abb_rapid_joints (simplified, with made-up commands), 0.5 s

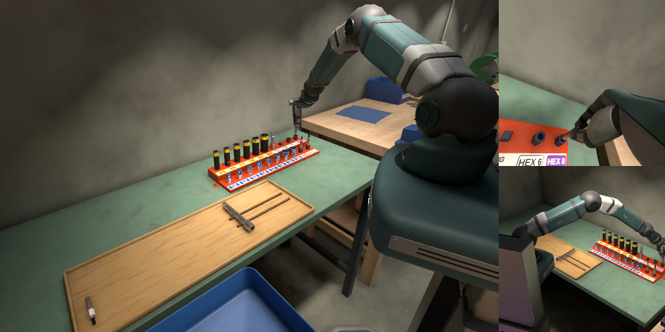R joints 51 63 69 7 1, 539 -562 115, 6 -5 -100, 61 -79 8, 0, tips 16 36 125, 16 56 126, 7 45 64. Torso joints 758. Base. Camera 147 557 554, 44 -75 -49, -87 -49 -3
MoveAbsJ [50.8,63.0,68.9,6.5,1.5], v10, fine, tool0;
g_MoveTo 0.0;
Set_thumb [15.6,35.5,124.8];
Set_index [16.3,55.5,126.0];
Set_middle [6.6,44.5,63.6];
Set_torso [758.2];
Set_base [0.0,0.0,0.0];

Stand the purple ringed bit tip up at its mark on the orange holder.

MoveAbsJ [50.8,65.7,63.6,13.0,1.3], v60, fine, tool0;
g_MoveTo 0.4;
Set_thumb [17.2,45.6,121.6];
Set_index [17.1,45.7,123.2];
Set_middle [6.6,44.5,63.4];
Set_base [0.1,0.0,0.0];
